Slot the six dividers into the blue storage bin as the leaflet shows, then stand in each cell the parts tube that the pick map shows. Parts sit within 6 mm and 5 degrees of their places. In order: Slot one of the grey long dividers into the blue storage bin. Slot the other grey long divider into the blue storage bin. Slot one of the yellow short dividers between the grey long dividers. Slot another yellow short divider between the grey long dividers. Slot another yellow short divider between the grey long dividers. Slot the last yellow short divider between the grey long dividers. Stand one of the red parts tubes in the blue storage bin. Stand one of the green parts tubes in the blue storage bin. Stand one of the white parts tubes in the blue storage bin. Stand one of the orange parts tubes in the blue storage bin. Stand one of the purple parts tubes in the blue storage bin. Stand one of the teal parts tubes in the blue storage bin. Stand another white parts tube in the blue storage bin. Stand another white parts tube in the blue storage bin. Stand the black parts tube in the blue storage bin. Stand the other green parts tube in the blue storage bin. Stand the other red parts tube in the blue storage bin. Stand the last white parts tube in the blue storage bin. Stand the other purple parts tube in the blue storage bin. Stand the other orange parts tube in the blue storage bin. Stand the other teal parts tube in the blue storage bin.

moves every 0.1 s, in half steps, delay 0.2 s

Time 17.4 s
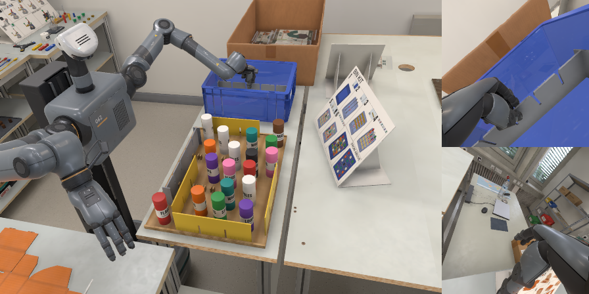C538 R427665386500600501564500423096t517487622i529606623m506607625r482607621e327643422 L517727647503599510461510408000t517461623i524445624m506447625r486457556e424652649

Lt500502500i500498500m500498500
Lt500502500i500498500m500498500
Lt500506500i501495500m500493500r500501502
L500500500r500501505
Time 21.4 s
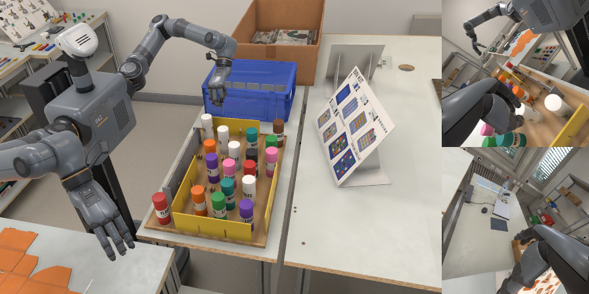C538 R427665386500600501564500423096t517487622i529606623m506607625r482607621e327643422 L480697562509599487556506583014t517469623i525438625m506438625r487460567e427647646

L451510433498564498500
L449512432498564498500e569510453
L447514432498564498500
L443516427496564497500
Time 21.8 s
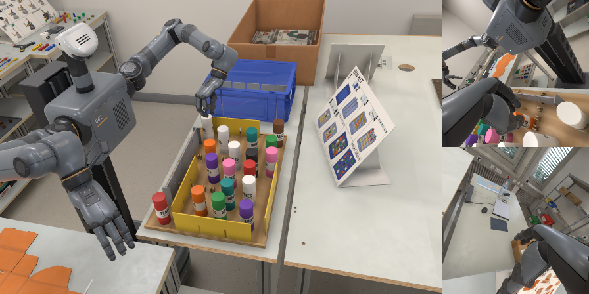C538 R427665386500600501564500423096t517487622i529606623m506607625r482607621e327643422 L468699548503598482588506547014t517469623i525438625m506438625r487460567e442650637

L440522425496562499500
L435532420498562500500e570520411
L433542417498560500500e563520403
L445548430498546498500
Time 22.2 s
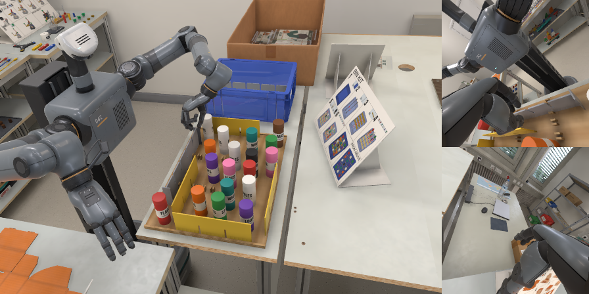C538 R427665386500600501564500423096t517487622i529606623m506607625r482607621e327643422 L455704532494598480600506500014t517469623i525438625m506438625r487460567e457654621

L460550450498530500500
L478542476498516500500
L491530494
R501498504 L500516502
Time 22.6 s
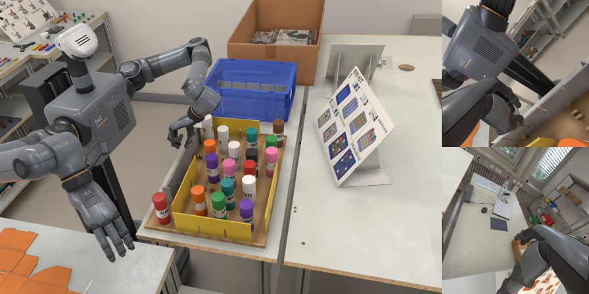C538 R427665386500600501564501423096t517487622i529606623m506607625r482607621e327644422 L445714520490598482596505474014t517469623i525438625m506438625r487460567e465659606

L500508500
R498500498
hold
hold
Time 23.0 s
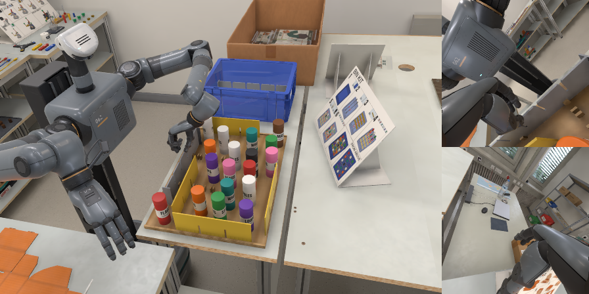C538 R427665386500600501564500423096t517487622i529606623m506607625r482607621e328644422 L445717520490598481597505474014t517469623i525438625m506438625r487460567e466660606

R500500502
hold
hold
L498514500500502500500
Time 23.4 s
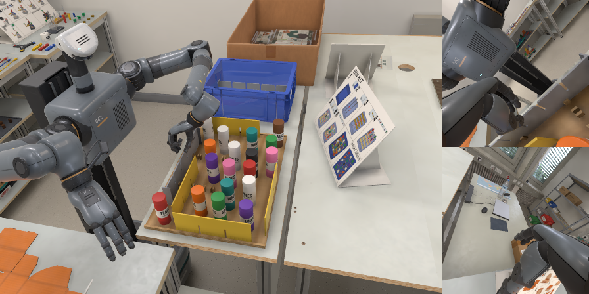C538 R427665386500600501564500423096t517487622i529606623m506607625r482607621e327644422 L445716520490598481597505474014t517469623i525438625m506438625r487460567e465660606

L498528502502502500500
L499536504
L502540502e503512494
L500536500e503510494
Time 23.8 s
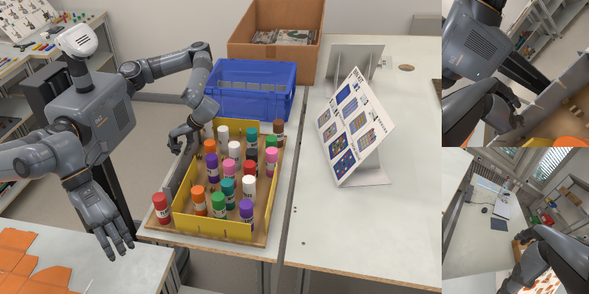C538 R427665386500600501564500423096t517487622i529606623m506607625r482607621e327644422 L445721520490598482596505474014t517469623i525438625m506438625r487460567e466663605

L500526500500500498500e500506500
Re500502500 L500514502
hold
hold
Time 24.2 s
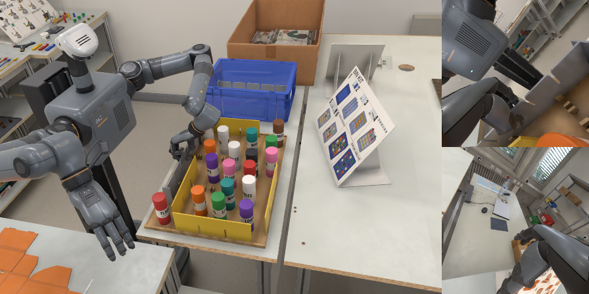C538 R427665386500600501564501423096t517487622i529606623m506607625r482607621e327644422 L445727521490598482596505473014t517469623i525438625m506438625r487460567e466664604

L498502500
Lt500499500i500503500m500504499
Lt500496500i500505500m500506499
hold
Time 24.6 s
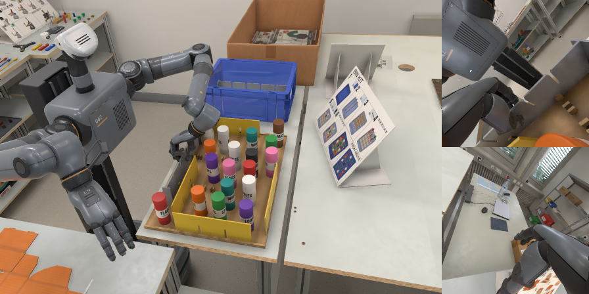C538 R427665386500600501564500423096t517487622i529606623m506607625r482607621e327643422 L445727521490598482596505473014t517469623i525438625m506438625r487460567e466664604

Li500505500m500504500
Lt499497500i500505500m500504500
Lt499497500i500505500m500504500
Lt500497500i500504500m500504500
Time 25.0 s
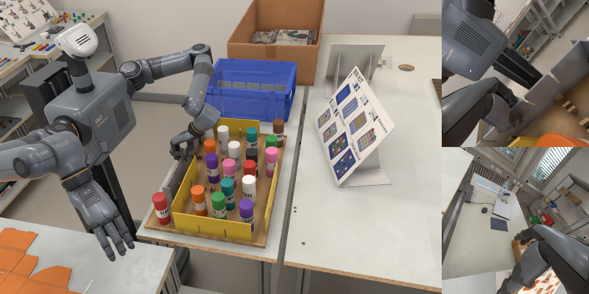C538 R427665386500600501564500423096t517487622i529606623m506607625r482607621e327643422 L445727520490598482596505473005t517465623i524444625m506444624r487460567e466664604

Lt501496499i500503499m500502499
Lt502486495i499507496m500506496r500500497
Lt503477490i499512494m500510494
L500496500t503475489i499513494m500511494r500500497
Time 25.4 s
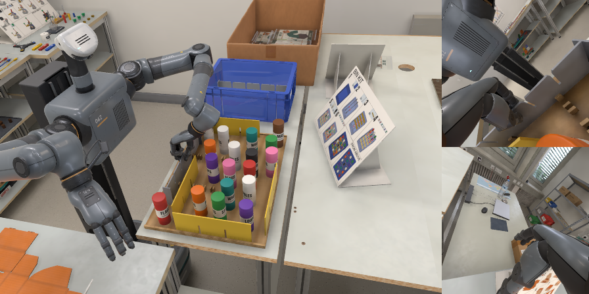C538 R427665386500600501564500423096t517487622i529606623m506607625r482607621e327643422 L445727521490598482596505473000t517463623i524447625m506447624r487460566e466664604

L500474500m500512494r500500497
L500448500r500500497
L498418502i499514494r500500497
L499394504500498502500r500500497
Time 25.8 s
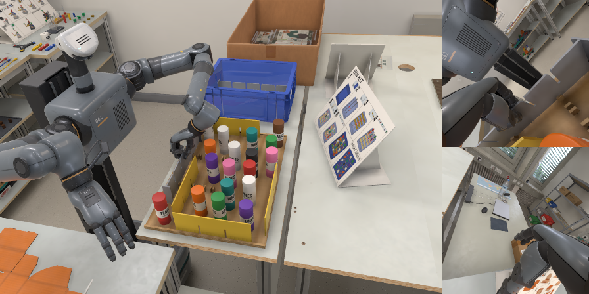C538 R427665386500600501564500423096t517487622i529606623m506607625r482607621e327643422 L445722520490598482596505473000t517462623i524447624m506447624r487460562e466662605

L504382511500492502500e485452518
L512382522500486502500r500499497e476446534
L525392545500474502500
L537406565500464500500
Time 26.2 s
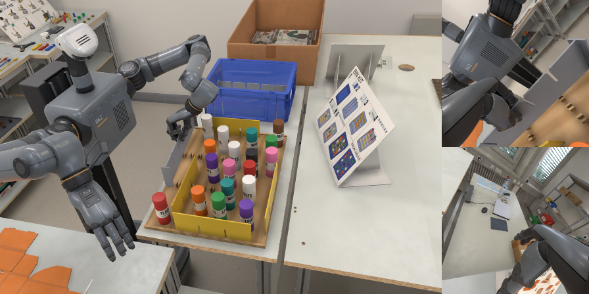C538 R427665386500600501564501423096t517487622i529606623m506607625r482607621e327643422 L446701522491598481597505478000t517462623i524447624m506447624r487460559e464655607

L551432584500456500500r500499499
L559454595500450502500
L564476602500446502500
L564488602500446500500
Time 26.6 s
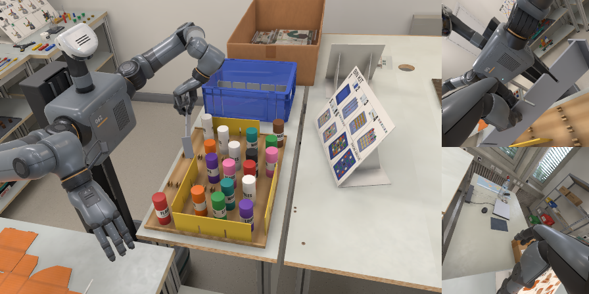C538 R427665386500600501564501423096t517487622i529606623m506607625r482607621e327643422 L458683540498598479599505512000t517462623i524447624m506447624r487458557e450647628

L564494602500446500500
L564494602500444500500
L565494605502444500500
L565494605502446500500
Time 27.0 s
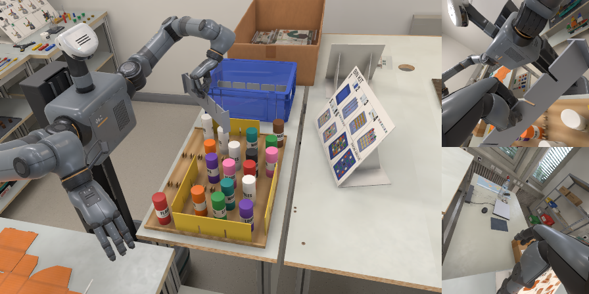C538 R427665386500600501564501423096t517487622i529606623m506607625r482607621e327643422 L472681562506598479586505551000t517462623i524447624m506447624r487458557e432646643

L566496603502446500500
L564496602500446500500
L564496602500444500500
L564496602502444500500
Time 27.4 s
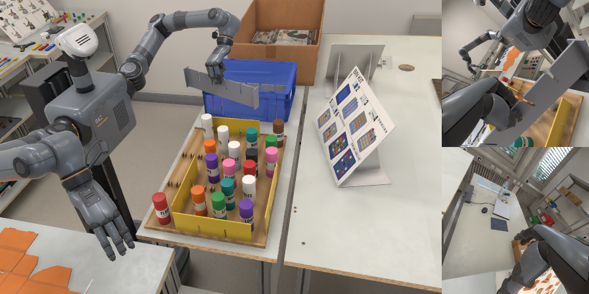C538 R427665386500600501564500423096t517487622i529606623m506607625r482607621e327643422 L487680584513598484558506581000t517462623i524447624m506447624r487458557e420645648

L564496602502446500500
L566496603500448500500
L566500601500452500500
L563504596502460498500
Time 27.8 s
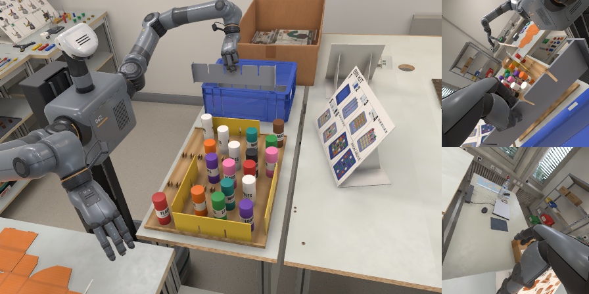C538 R427665386500600501564500423096t517487622i529606623m506607625r482607621e327643422 L501679607518598491520505598000t517462623i524447624m506447624r487458557e416644649

L551512580502470498500
L539518557502480500500
L523516530502488500500
L509510510500496498500
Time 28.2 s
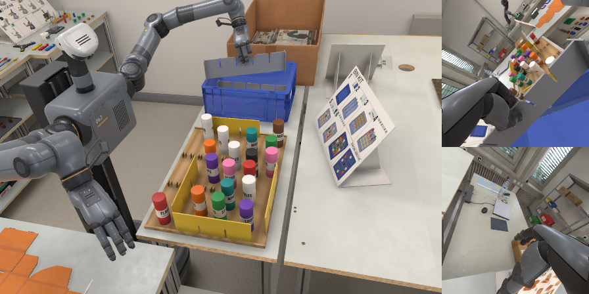C538 R427665386500600501564500423096t517487622i529606623m506607625r482607621e327643422 L513682625519598496496505600000t517462623i524447624m506447624r487458557e419645648

L500504500
hold
hold
hold
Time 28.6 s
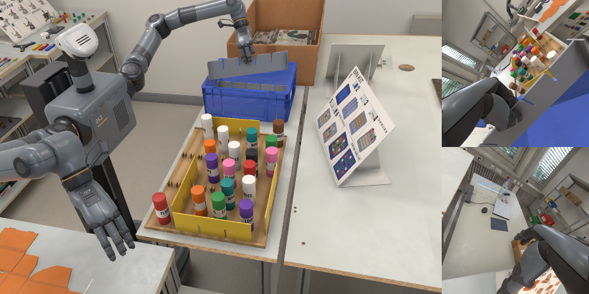C538 R427665386500600501564500423096t517487622i529606623m506607625r482607621e327643422 L514683626520598497495505600000t517462623i524447624m506447624r487458557e419645648

L503514496500506500500
L503530494500510502500
L503540496500510502500
L500544500500510500500
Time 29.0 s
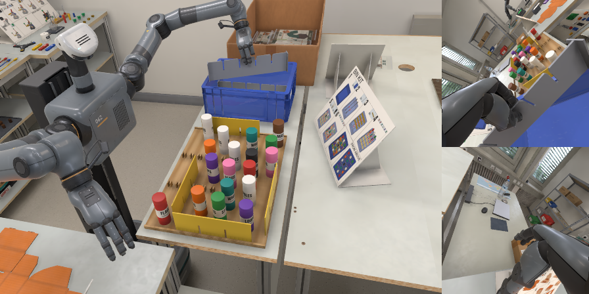C538 R427665386500600501564500423096t517487622i529606623m506607625r482607621e327643422 L514686625519598496498505600000t517462623i524447624m506447624r487458557e421646648

L500544502500520500500
L498542500500530500500
L500542500500536500500
L500544500500536500500
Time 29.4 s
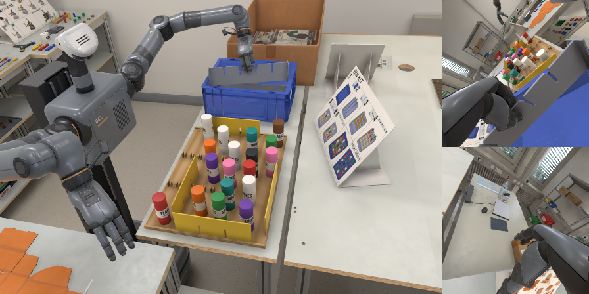C538 R426665386500600501564500423096t517487622i529606623m506607625r482607621e327643422 L514696625518598492513505599000t517462623i524447624m506447624r487458557e425648647

L500556500500528500500
L500570500502516500500
L500580500
L498582502500502500500
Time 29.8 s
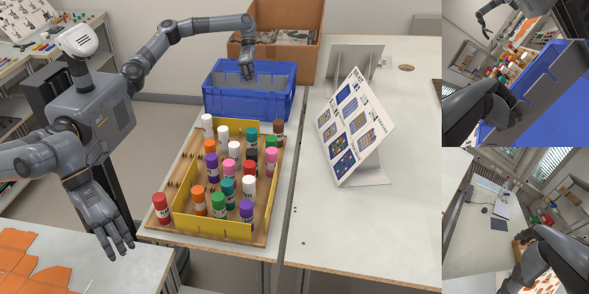C538 R427665386500600501564500423096t517487622i529606623m506607625r482607621e327643422 L514709625516598488534506594000t517462623i524447624m506447624r487458557e432653645

L498566502
L500544500
L500522500
L498508500
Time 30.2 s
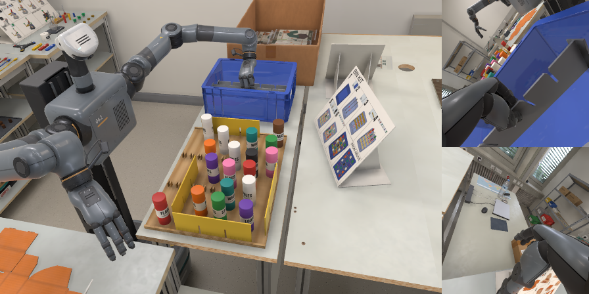C538 R427665386500600501564500423096t517487622i529606623m506607625r482607621e327643422 L513723625515598488535506594000t517462623i524447624m506447624r487458557e434656645

L498500500
hold
hold
L500510500
L500520502
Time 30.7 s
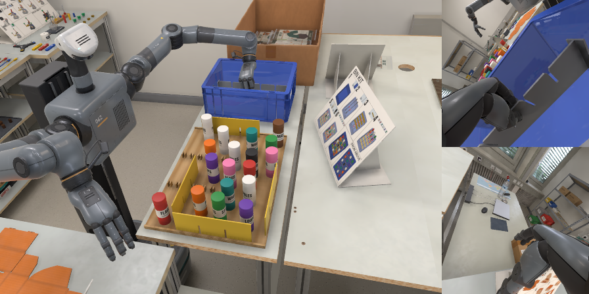C538 R427665386500600501564500423096t517487622i529606623m506607625r482607621e327643422 L513724625516598488534506594000t517462623i524447624m506447624r487458557e434656645

L500522502
L500520500
L500512500
hold
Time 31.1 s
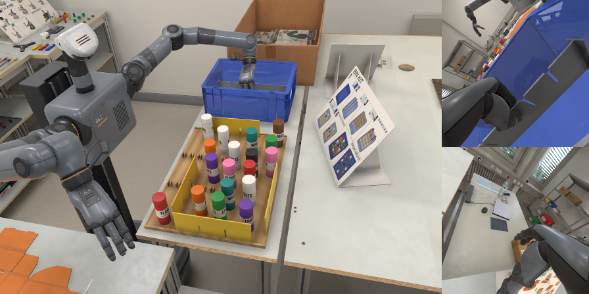C538 R427665386500600501564500423096t517487622i529606623m506607625r482607621e327643422 L513728626515598488535506594000t517462623i524447624m506447624r487458557e435658645

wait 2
L500502500t503482493i499510496m500509495r500499500
Lt501494498i500504499m500503499r500499500
Lt500501500i500499500m500499500r500501500
Lt500501500i500499500m500499500r500501500
Lt500501500i500498500m500498500
